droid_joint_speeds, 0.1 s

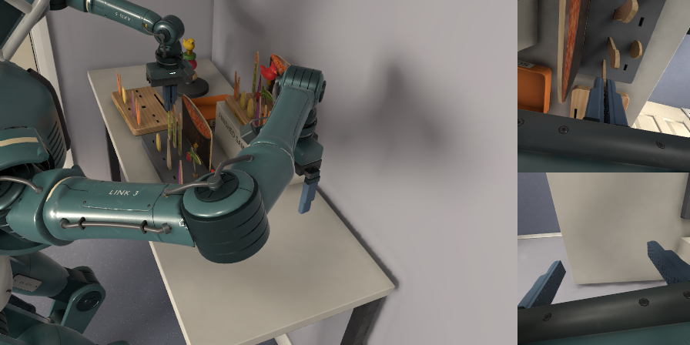R joints 121 54 -110 96 -72 93 -141, 468 -293 240, 0 0 -100, 0 100 0, 110. L joints 109 44 -114 97 -77 79 -48, 482 226 135, -1 0 -100, -99 11 1, 3. Torso joints 355. Base. Camera 15 -776 783, 49 61 -62, 82 -56 10

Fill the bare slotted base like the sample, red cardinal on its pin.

[0.00, -0.01, 0.00, -0.01, 0.00, 0.00, 0.00, 0.00, 0.18, 0.03, 0.12, -0.04, 0.15, 0.26, -0.07, 1.00, 0.000, 0.000, 0.000, 0.00]
